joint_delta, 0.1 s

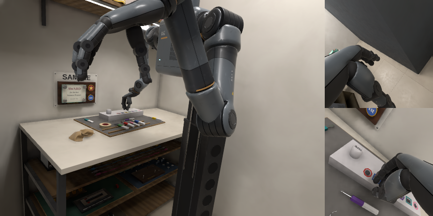R joints 24 113 -126 105 -48 -39 -159, 105 -614 97, 2 0 -100, 43 -90 1, 7, tips 16 35 123, 25 59 124, 6 58 124, -13 40 67. L joints 6 19 22 144 29 -115 5, 421 358 384, 1 0 -100, -100 0 -1, 96, tips 17 13 122, 29 -106 123, 6 -107 125, -18 -107 121. Torso joints 806. Base. Camera 502 704 402, -46 -87 -20, -89 44 11

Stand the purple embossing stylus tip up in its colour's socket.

R497496498498498495505500t500500500i500499500m500501500r500500500 Lt500500500i500500500m500500500r500500500 B500500500
